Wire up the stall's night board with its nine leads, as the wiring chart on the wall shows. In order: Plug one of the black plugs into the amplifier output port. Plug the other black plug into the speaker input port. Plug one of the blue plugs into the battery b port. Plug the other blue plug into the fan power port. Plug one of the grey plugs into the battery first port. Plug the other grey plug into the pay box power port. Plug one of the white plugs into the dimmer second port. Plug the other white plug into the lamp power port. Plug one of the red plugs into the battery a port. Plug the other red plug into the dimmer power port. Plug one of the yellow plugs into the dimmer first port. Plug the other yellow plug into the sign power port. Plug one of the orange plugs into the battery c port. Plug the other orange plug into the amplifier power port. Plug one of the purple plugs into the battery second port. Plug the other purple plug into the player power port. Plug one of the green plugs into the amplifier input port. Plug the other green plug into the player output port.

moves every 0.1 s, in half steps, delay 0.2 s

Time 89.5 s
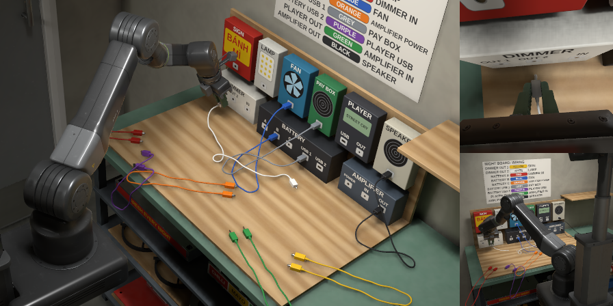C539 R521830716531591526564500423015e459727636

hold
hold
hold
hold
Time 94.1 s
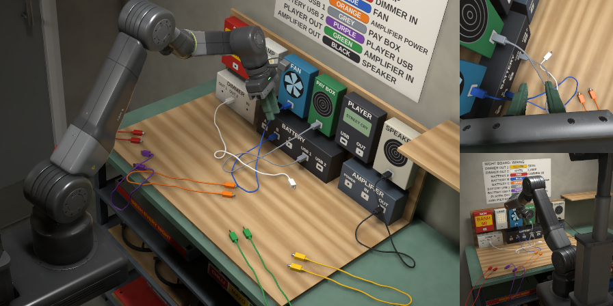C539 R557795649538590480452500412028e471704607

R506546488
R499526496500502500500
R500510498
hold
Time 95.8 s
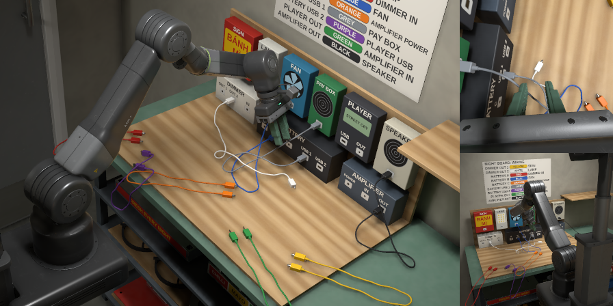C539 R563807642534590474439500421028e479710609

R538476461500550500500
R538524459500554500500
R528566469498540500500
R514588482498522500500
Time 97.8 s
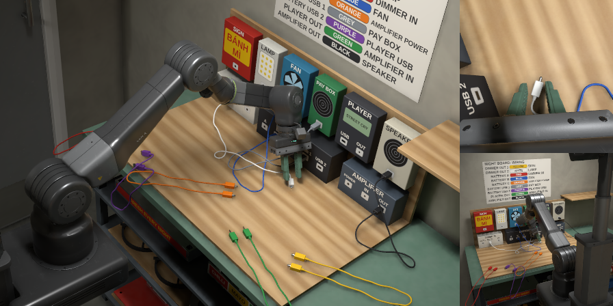C539 R573835632516591462408500462028e496733614

R498506498
hold
hold
R500480500
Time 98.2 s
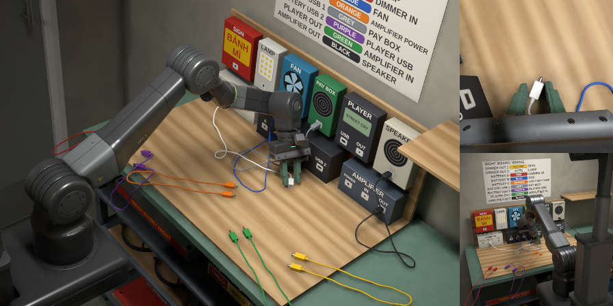C539 R572839632515592463407500463028e497735615

R500454498
R498422498
R496400499
R496386501
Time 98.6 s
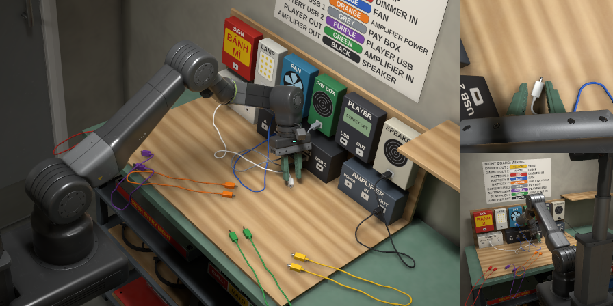C539 R572832632515592463407500463028e496733614

R495384503
R487386505
R478396513
R478434546500500500500
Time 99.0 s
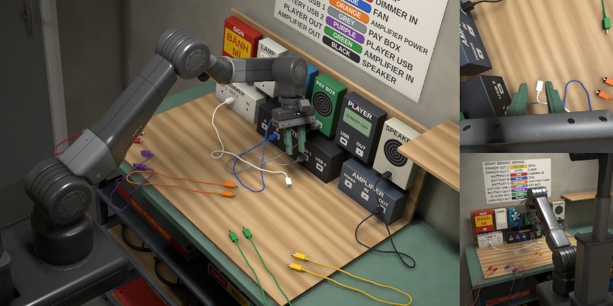C539 R571808633515592463407500463028e490722610

R480484574
R489536562
R498562529
R499556506
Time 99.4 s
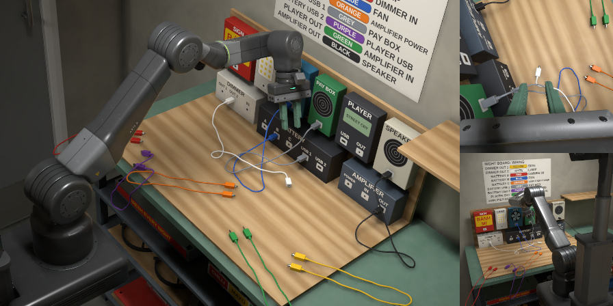C539 R567797644515592463407500462028e486720613

R498538500
R498518498
hold
hold
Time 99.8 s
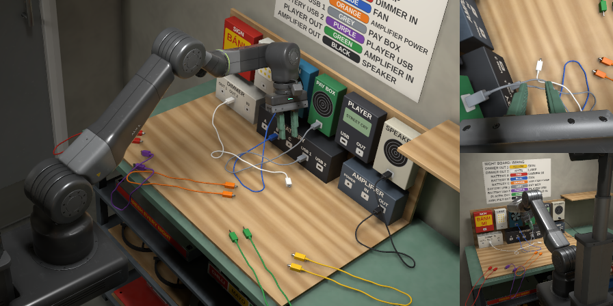C539 R567808646515592462407500463028e488726617

R500478498
R500458490502502498500
R500448463501512487500
R500460438502520481500
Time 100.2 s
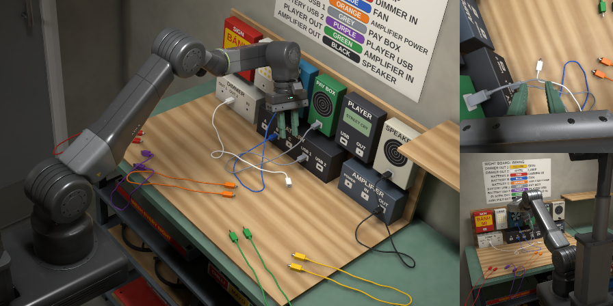C539 R568806646515592463407500463028e488725616

R503518440502518481500
R502578454501514485500
R501598475498508492500
R500584490
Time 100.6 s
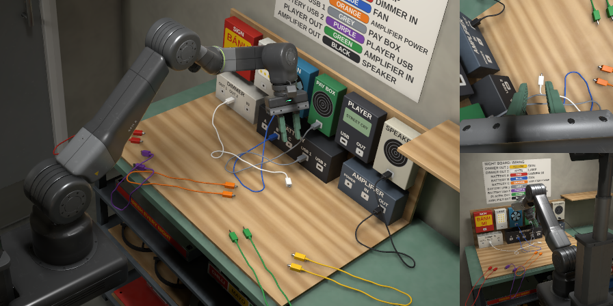C539 R568805635522590462404513475028e485716610

R497560497
R497536497
R498516498502500500500
hold
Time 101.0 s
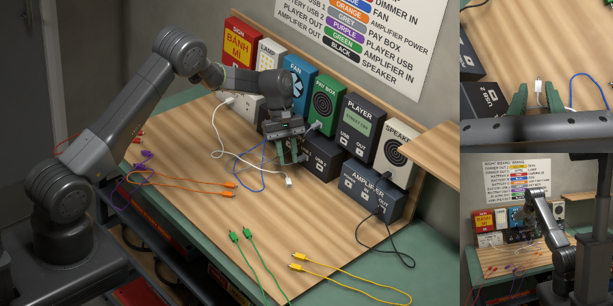C539 R568822633523589460404514477028e488722612

hold
R501508496500502500500
R503522493500504498500
R505536493500504498500
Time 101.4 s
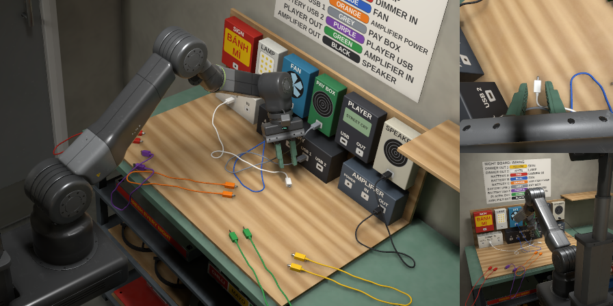C539 R568823633523589461404515477028e489723613

R507544494500504500500
R507544496
R505540497500502500500
R502530498
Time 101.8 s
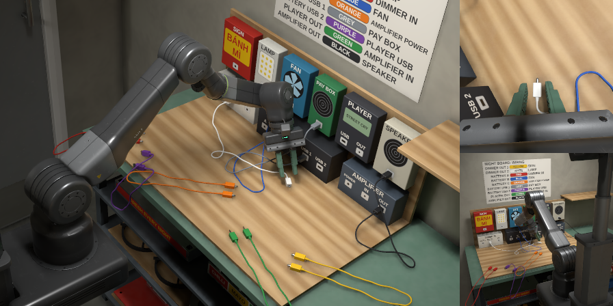C539 R570832632522589460403515480028e492728614

R502520498
hold
hold
R498498500
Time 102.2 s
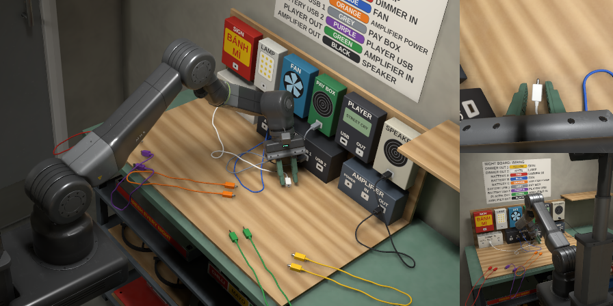C539 R571838631522589460403515481028e494732615

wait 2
R498498500
R497496503
R495494505
hold
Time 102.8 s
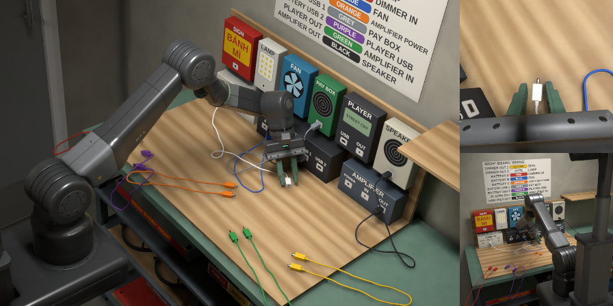C539 R571838632522589460403515481028e494732616

R498496500
hold
hold
hold
R498500500
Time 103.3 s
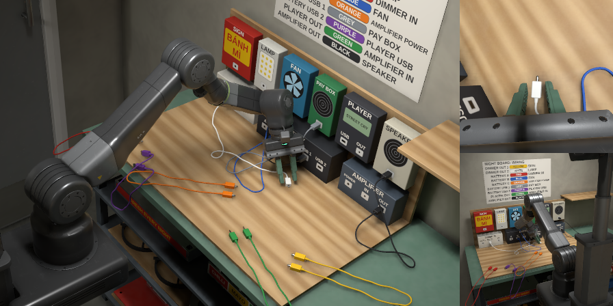C539 R570837633522589460403515481028e493732616

R498502502
R498502502
R498502500
hold
hold
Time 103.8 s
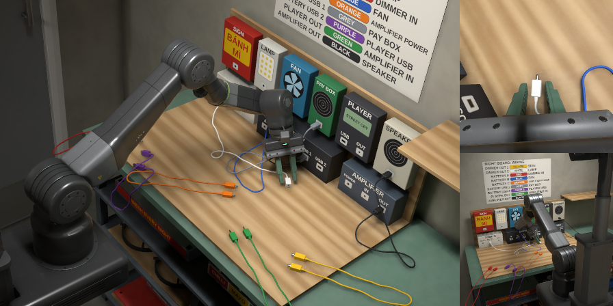C539 R570838633522589460403515481028e494733616

hold
R500500498
hold
R500500498
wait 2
R498498498500500500472
hold
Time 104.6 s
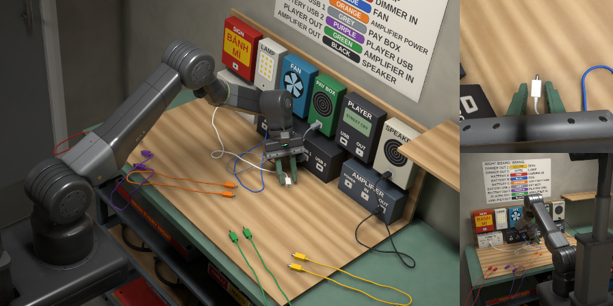C539 R570838633522589460403515481028e494733616

hold
hold
hold
R500500498
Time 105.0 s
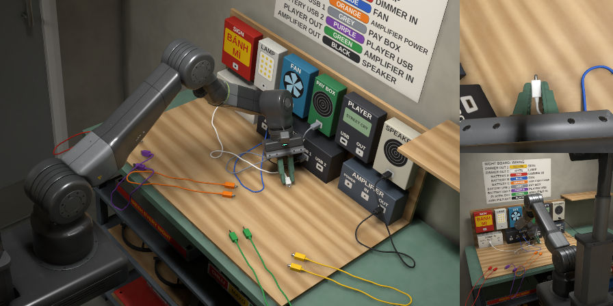C539 R570838633522589460403515481015e494733616

hold
hold
R502490481
R504476464
R505444452
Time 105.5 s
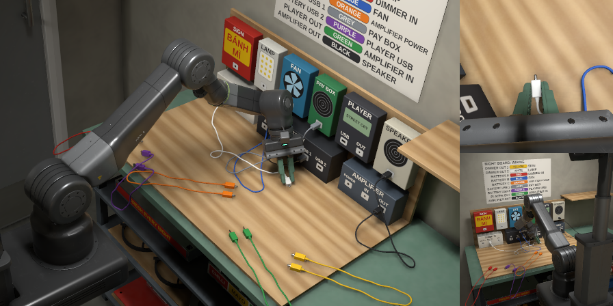C539 R570838633522589460403515481015e494733616

R505414450
R502394463
R495386479500496502500
R477386487505478503500
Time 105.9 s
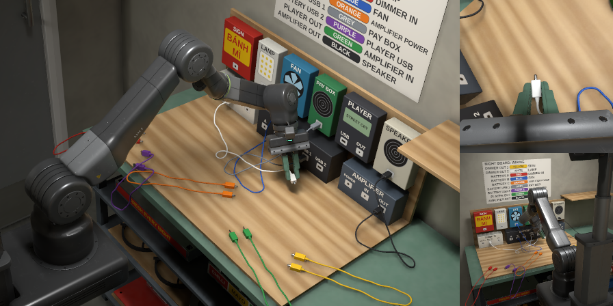C539 R571824623522589460403515480015e492723609

R456396485507458505500
R437424484510440508500
R425454486511430512500
R418474492509426514500
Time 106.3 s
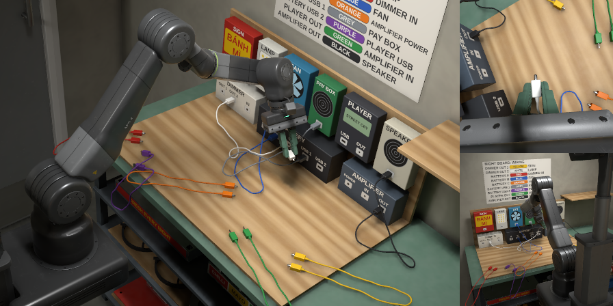C539 R565801620528591470410514459015e481705599

R416486501508424517500
R417488515504422516500
R418486529501422514500
R420484545496422511500
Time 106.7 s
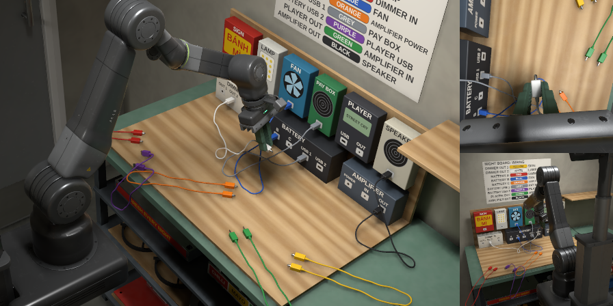C539 R547796619528596493446510417015e465689586

R420482561495422507500
R421482577495422505500
R426482591495424503500
R440486604494428499500
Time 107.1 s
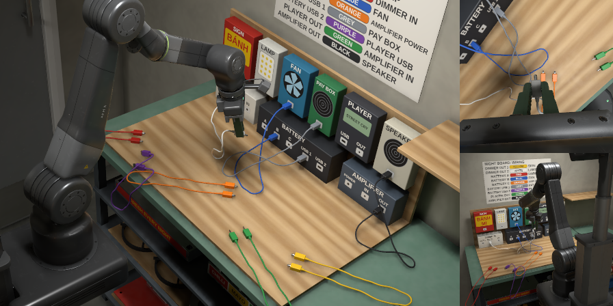C539 R529792630522597506502505400015e455684582

R456494613497434495500
R482506619502448491500
R507516619504462491500
R534524613508478488500
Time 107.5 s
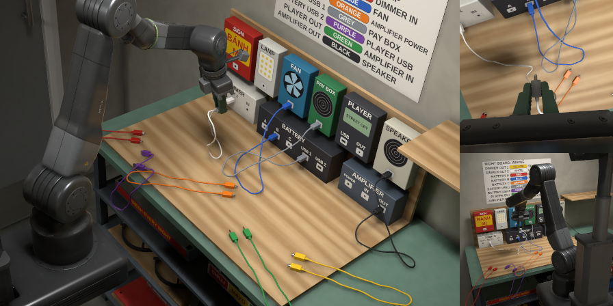C539 R518790654519597513552501415015e450685589

R555530606511490487500
R568532599511498487500
R572532592510500490500
R567528579508502492500
